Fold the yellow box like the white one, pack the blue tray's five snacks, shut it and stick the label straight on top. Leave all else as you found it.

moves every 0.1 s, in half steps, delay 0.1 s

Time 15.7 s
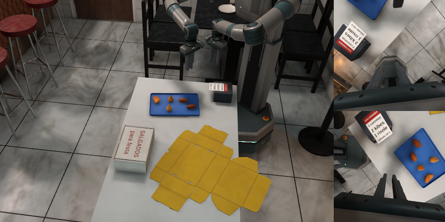C542 R536810682500600500426500433020e509731761 L578815708500600499429501570041e614720635

B508435548
B508438545
B508441542
B507445539
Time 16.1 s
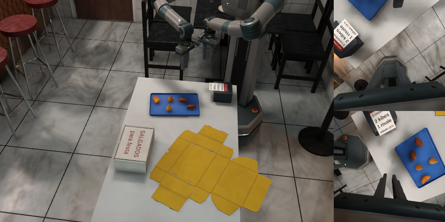C542 R528810684500600500436500423020e487731758 L566815715500600500419501559041e612720650

B506450537
B505455533
B505460529
B504465526
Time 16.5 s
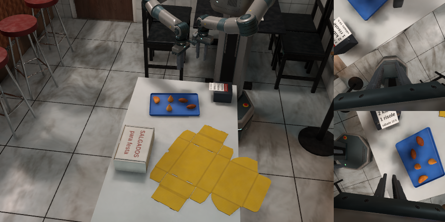C542 R522810684500600500444500417020e475731754 L557815719500600500414501551041e610720659

B504470522
B503475518
B502481513
B501488509
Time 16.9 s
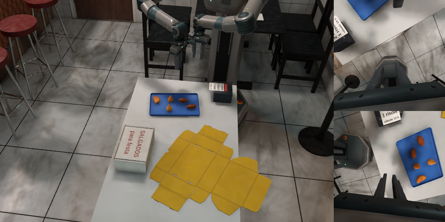C542 R520810684500600500448500414020e469731752 L552815721501600500412501547041e608720663

B500494505
B500497503
B501494503
B503489506
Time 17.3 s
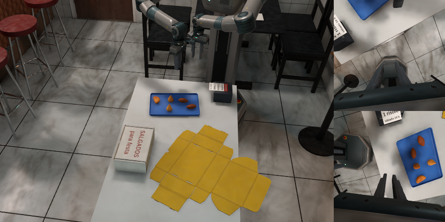C542 R519810684500600500450500414020e467731751 L552815721500600500411500545041e607720665

B504482509
B506475512
B507469515
B509464518
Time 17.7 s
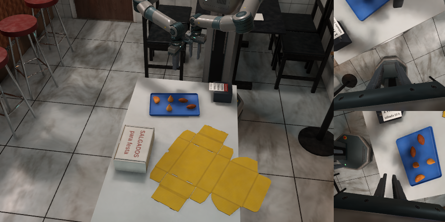C542 R514810684500600500452500412020e460731749 L545815722500600500409500542041e603720668

B510459521
B512453524
B513448527
B515444529
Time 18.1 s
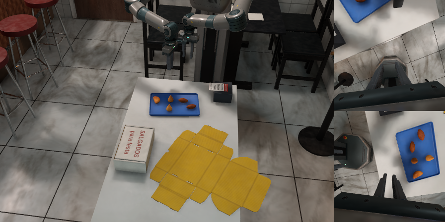C542 R506810684500600500457500410020e450731746 L535815723500600500407500537041e597720671

B516440531
B517437533
B517433535
B518431536
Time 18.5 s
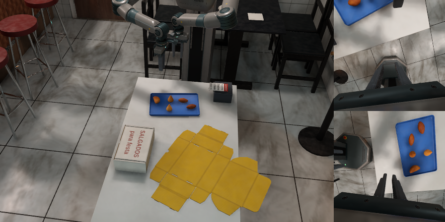C542 R493810682500600500466500406020e432731739 L518815724500600500404500529041e585720678

B519428537
B520426538
B520425539
B520424539
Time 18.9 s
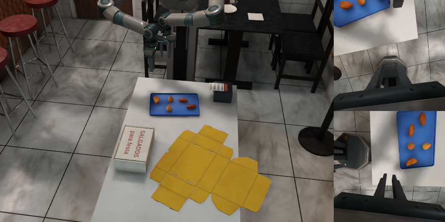C542 R477810678500600500476500403020e411731729 L498815723500600500402500518041e569720684

B520424539
B520424539
B520425539
B520427538
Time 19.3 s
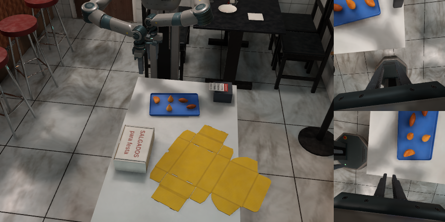C542 R459810672500600500488500401020e385731712 L474815719501600500400501506041e548720689

B519429537
B518431536
B517433535
B517437533
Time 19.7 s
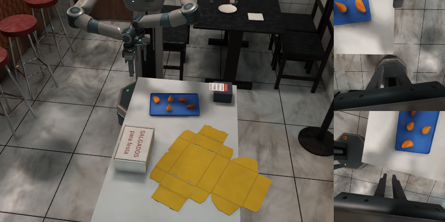C542 R446810665500600500499500400020e368731697 L456815713501600500400501495041e533720692

B515441531
B514445528
B513449526
B512454524
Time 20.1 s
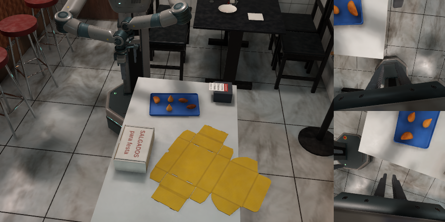C542 R435810658500600500507500400020e355731684 L441815707501600500401501487041e520720692

B510459521
B508465518
B507471515
B506477512
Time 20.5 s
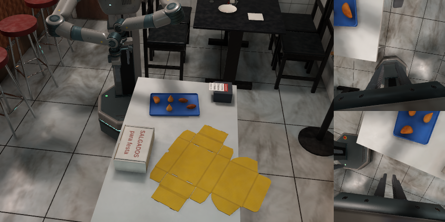C542 R429810654500600500512500401020e348731675 L432815703501600500402501482041e511720692

B504483509
B502489506
hold
hold
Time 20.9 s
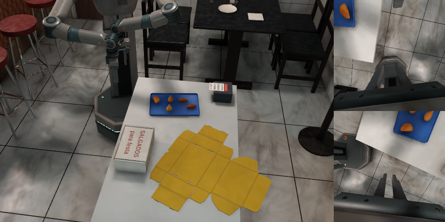C542 R427810652500600500514500401020e345731672 L429815701501600500402501480041e508720692

hold
hold
hold
hold
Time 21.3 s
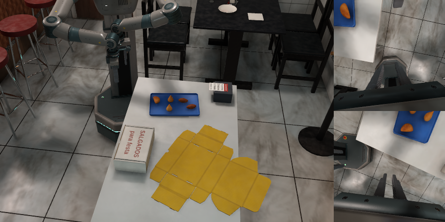C542 R427810652500600500514500401020e345731672 L430815702500600500402500480041e509720692

hold
hold
hold
B501498501
B505494505
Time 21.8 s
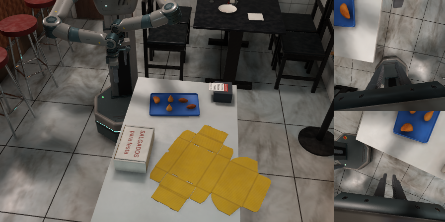C542 R427810652500600500514500401020e345731672 L429815701500600500402500480041e509720692

B511487510
B517479516
B523471521
B528465525
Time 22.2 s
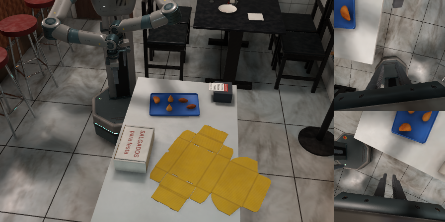C542 R427810646500600500518500402020e344731662 L427815695500600500403500476041e506720689

B533460529
B538455534
B542451538
B544448540
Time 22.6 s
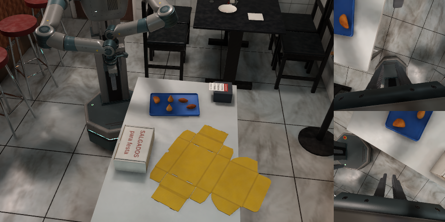C542 R426810632500600500526500403020e342731645 L422815681500600500405500468041e503720682

B546446541
B548444542
B548443543
B548443543
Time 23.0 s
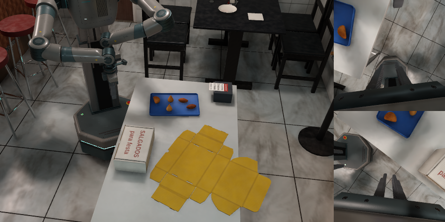C542 R427810612500600500537500407020e343731616 L418815660500600500409500457041e498720671

B546445542
B545448540
B541451537
B538455534
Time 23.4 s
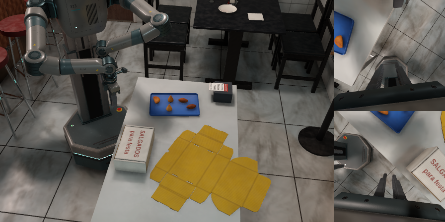C542 R431810590500600500549500413020e348731579 L415815637501600500416501446041e493720657

B534459531
B529465527
B524471522
B518478516
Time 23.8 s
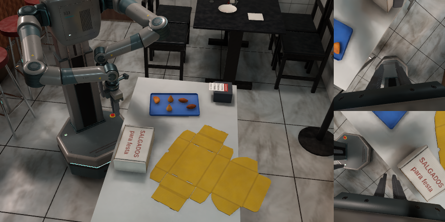C542 R435810577500600500556500417020e353731560 L416815623501600500420501440041e491720649

B512485511
B505493506
B503497503
B506498503
